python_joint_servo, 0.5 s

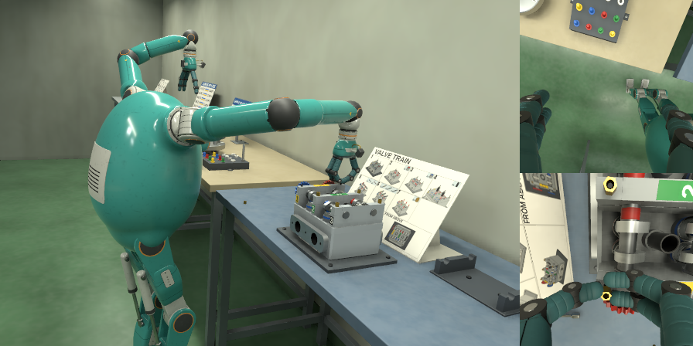R joints 83 96 -73 88 103 -89 -162, 426 -509 1037, 0 -1 -100, -99 13 0, 3, tips 0 -12 129, 12 6 129, -12 10 130. L joints 165 97 -130 94 -60 111 -68, 337 430 1255, 0 0 -100, 0 -100 0, 126, tips 0 75 145, 12 -74 147, -12 -74 147. Torso joints 484. Base. Camera -638 -1468 1400, 58 77 -24, 81 -59 7
right.servo_j([1.442, 1.676, -1.277, 1.529, 1.806, -1.557, -2.826])
right.gripper.move(0.003)
right.move_thumb(0.000, -0.012, 0.129)
right.move_index(0.012, 0.006, 0.129)
right.move_middle(-0.012, 0.010, 0.130)
left.servo_j([2.884, 1.697, -2.270, 1.639, -1.047, 1.931, -1.181])
left.gripper.move(0.126)
left.move_thumb(0.000, 0.075, 0.145)
left.move_index(0.012, -0.074, 0.147)
left.move_middle(-0.012, -0.074, 0.147)
torso.move(0.484)
base.move(0.000, 0.000, 0.000)

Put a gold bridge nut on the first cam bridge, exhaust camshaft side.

right.servo_j([1.431, 1.672, -1.280, 1.529, 1.804, -1.542, -2.826])
right.gripper.move(0.000)
right.move_thumb(0.000, -0.011, 0.129)
right.move_index(0.012, 0.005, 0.129)
right.move_middle(-0.012, 0.007, 0.129)
left.servo_j([2.884, 1.695, -2.270, 1.639, -1.047, 1.930, -1.181])
